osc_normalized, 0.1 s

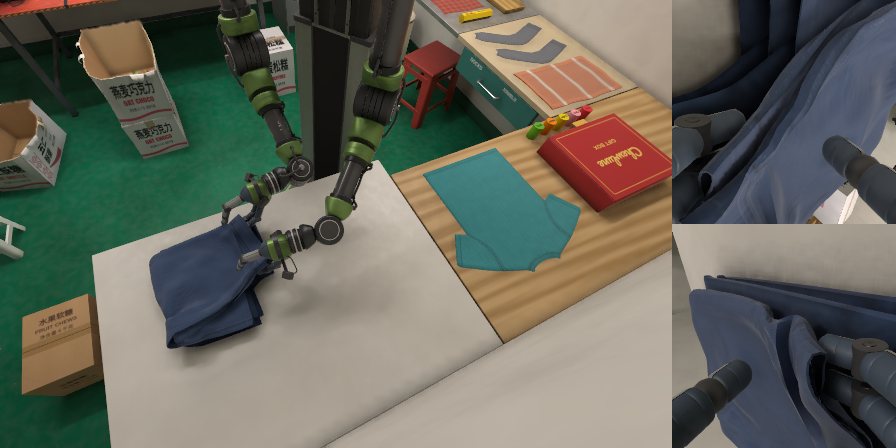R 461 -10 77, 69 -34 -64, -52 39 -76, 38, tips 0 -28 145, 12 27 146, -12 27 146. L 546 112 71, 48 -53 -70, 56 -42 71, 45, tips 0 32 146, 12 -30 147, -12 -31 147. Base. Camera 733 429 865, -46 -20 -87, -48 87 5

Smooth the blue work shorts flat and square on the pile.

[-0.007, 0.005, -0.004, -0.009, -0.006, 0.001, 0.61, 0.000, -0.051, 0.019, 0.000, 0.034, 0.013, 0.000, 0.034, 0.013, 0.000, 0.000, 0.000, 0.000, 0.000, 0.000, 0.28, 0.000, 0.000, 0.000, 0.000, 0.000, 0.000, 0.000, 0.000, 0.000, 0.000, 0.000, 0.000]
